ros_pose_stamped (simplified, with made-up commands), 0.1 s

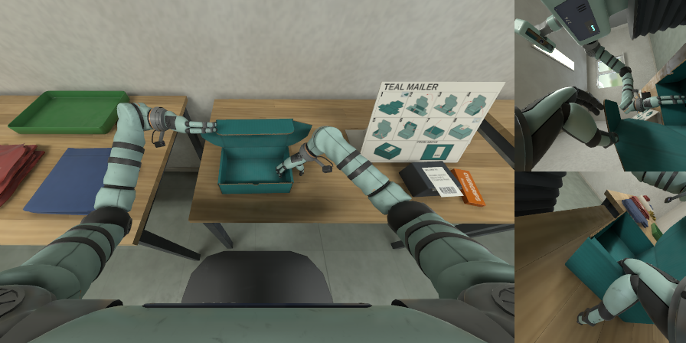R 469 -130 22, 0 -9 -100, -1 100 -9, 66, tips 13 -1 105, 18 79 105, 3 78 105. L 498 140 241, 39 -83 -40, 67 55 -50, 45, tips 13 -11 105, 17 -70 106, 4 -68 106. Base. Head 0 52. Camera 122 0 595, 53 0 -85, 0 -100 0
right_pose: {position: {x: 0.4692, y: -0.1299, z: 0.0221}, orientation: {x: -0.004, y: 0.999, z: -0.046, w: 0.000}}
right_gripper: {position: 0.0664}
right_thumb: {thumb_x: 0.0129, thumb_y: -0.0008, thumb_z: 0.1045}
right_index: {index_x: 0.0176, index_y: 0.0785, index_z: 0.1052}
right_middle: {middle_x: 0.0031, middle_y: 0.0777, middle_z: 0.1046}
left_pose: {position: {x: 0.4981, y: 0.1397, z: 0.2407}, orientation: {x: 0.229, y: 0.803, z: -0.415, w: 0.360}}
left_gripper: {position: 0.0454}
left_thumb: {thumb_x: 0.0128, thumb_y: -0.0111, thumb_z: 0.1047}
left_index: {index_x: 0.0170, index_y: -0.0700, index_z: 0.1055}
left_middle: {middle_x: 0.0036, middle_y: -0.0683, middle_z: 0.1056}
base: {forward: 0.0000, left: 0.0000, turn_left: 0.000}
head: {pan: -0.001, tilt: 0.902}

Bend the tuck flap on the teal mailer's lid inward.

right_pose: {position: {x: 0.4692, y: -0.1306, z: 0.0325}, orientation: {x: 0.000, y: 1.000, z: -0.029, w: -0.001}}
right_gripper: {position: 0.0577}
right_thumb: {thumb_x: 0.0127, thumb_y: 0.0043, thumb_z: 0.1051}
right_index: {index_x: 0.0176, index_y: 0.0752, index_z: 0.1060}
right_middle: {middle_x: 0.0030, middle_y: 0.0770, middle_z: 0.1046}
left_pose: {position: {x: 0.4933, y: 0.1682, z: 0.2425}, orientation: {x: 0.184, y: 0.829, z: -0.431, w: 0.304}}
left_gripper: {position: 0.0514}
left_thumb: {thumb_x: 0.0130, thumb_y: -0.0075, thumb_z: 0.1050}
left_index: {index_x: 0.0179, index_y: -0.0722, index_z: 0.1054}
left_middle: {middle_x: 0.0037, middle_y: -0.0709, middle_z: 0.1053}
base: {forward: 0.0001, left: 0.0001, turn_left: 0.000}
